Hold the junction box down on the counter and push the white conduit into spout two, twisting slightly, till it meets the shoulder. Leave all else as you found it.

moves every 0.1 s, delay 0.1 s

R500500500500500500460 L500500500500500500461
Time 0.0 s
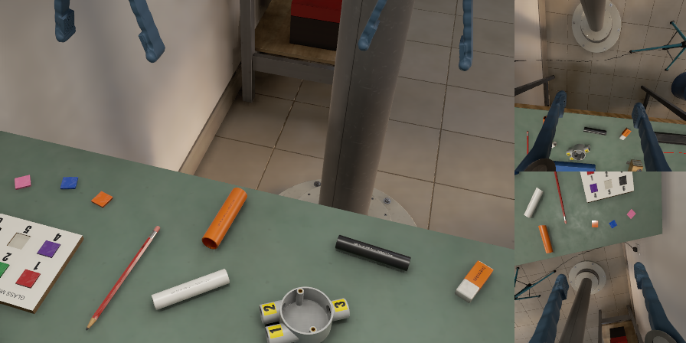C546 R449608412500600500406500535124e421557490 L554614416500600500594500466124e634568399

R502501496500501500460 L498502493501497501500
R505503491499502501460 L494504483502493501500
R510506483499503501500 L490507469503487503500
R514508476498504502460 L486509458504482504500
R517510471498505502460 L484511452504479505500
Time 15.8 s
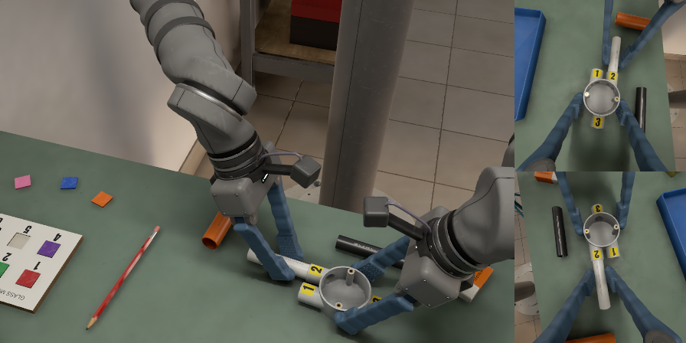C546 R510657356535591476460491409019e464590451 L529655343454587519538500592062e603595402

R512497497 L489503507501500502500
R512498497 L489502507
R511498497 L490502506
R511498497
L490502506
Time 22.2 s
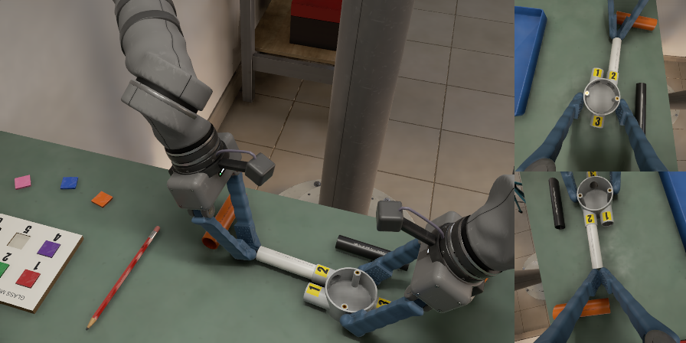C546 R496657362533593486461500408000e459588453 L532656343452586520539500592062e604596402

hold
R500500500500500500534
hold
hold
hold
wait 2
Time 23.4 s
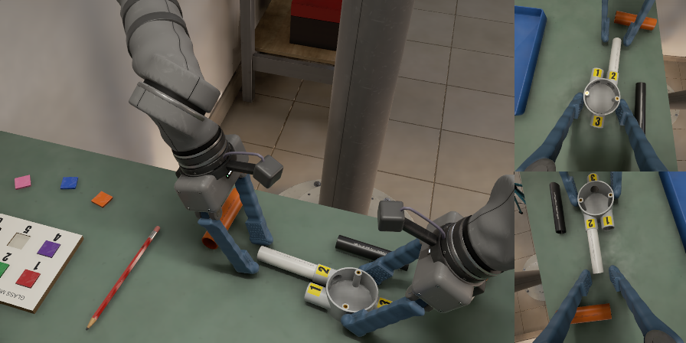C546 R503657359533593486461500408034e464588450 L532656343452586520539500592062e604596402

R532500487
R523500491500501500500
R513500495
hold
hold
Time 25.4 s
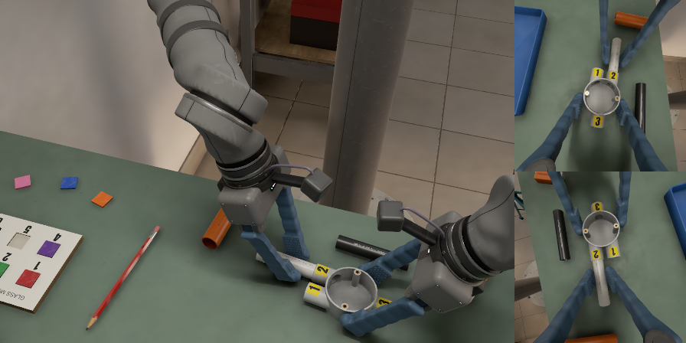C546 R511656356533593486460500409018e472588446 L531656343452586520538500592062e604596402

R500500499 L500501500
hold
R501500499500500500500
R500497500 L500497500
R499493501 L502493499
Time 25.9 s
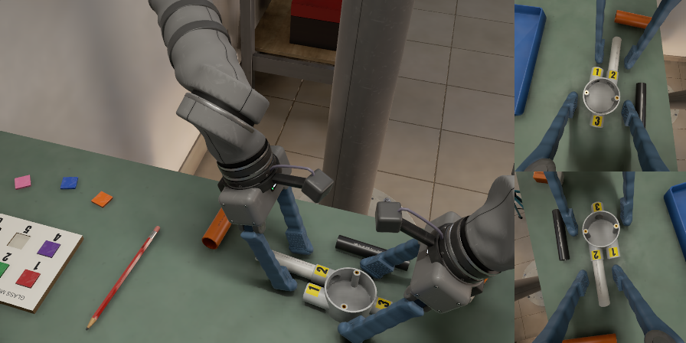C546 R511656355533593486460500409046e473587446 L532656343453586520538500592085e604595402

R497485502e490489501 L505485498
R494476502 L508475497
R491464504 L512464495
R487456506 L516456493
R485454507 L519455492
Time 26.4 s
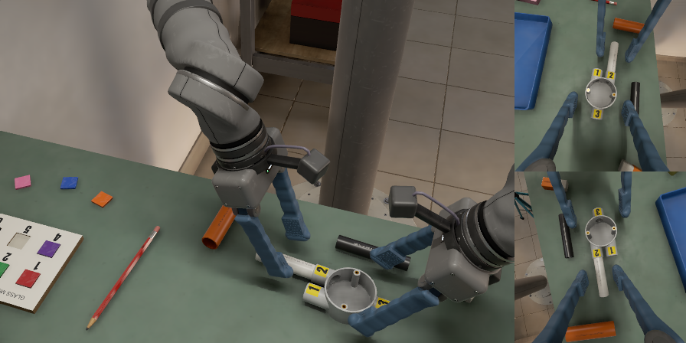C546 R508644357533593485459500409046e467582447 L536644341453586519538500592085e608591401

R484458507 L520459492
R485467507 L518468493
R487475506 L515476494
R492485504 L509486496
L505493497
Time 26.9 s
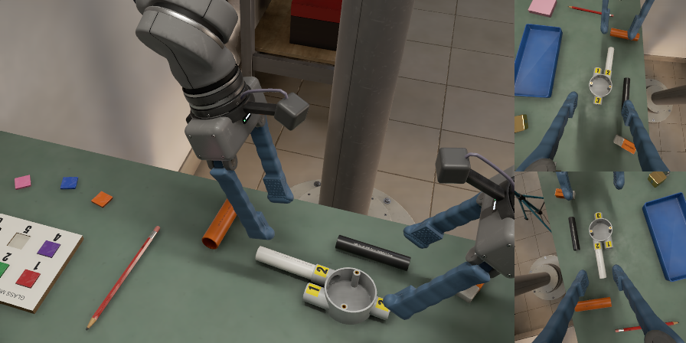C546 R503632359533593485460500409046e460575450 L542632338453586519538500592085e613584399

hold
hold
hold
hold
hold
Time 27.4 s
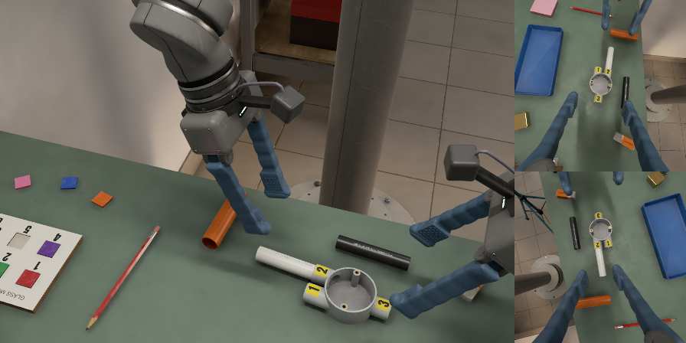C546 R503632359533593486460500409046e460575450 L542632338453586520538500592085e612583398

hold
hold
hold
hold
hold
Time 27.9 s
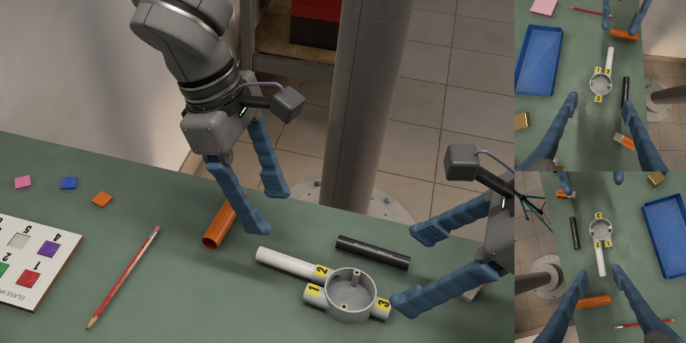C546 R503632359533593486460500409046e461575449 L542632338453586520538500592085e612583398

done
